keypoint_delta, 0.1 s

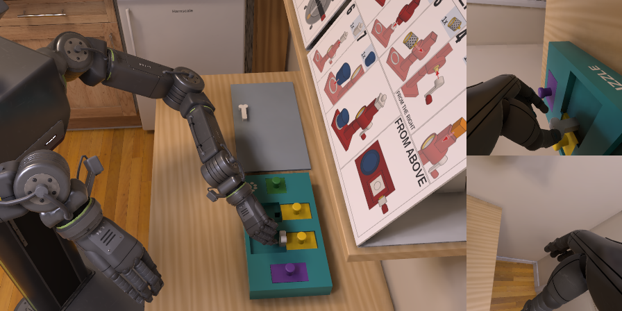R -158 679 358, 0 100 0, 87 0 -49, 81, tips 13 -10 103, 18 89 104, 3 90 105, -11 90 102, -24 88 86. L 91 1008 626, 72 70 2, -7 4 100, 16, tips 13 -19 105, 12 -59 105, 6 -37 62, -8 -34 56, -18 -33 50. Base. Camera 1093, 0 76 65, 100 0 0

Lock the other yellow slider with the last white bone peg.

R500500500 L500500500500500495500500504t501500500i500500500m500500500r500500500l500500500 B500500500
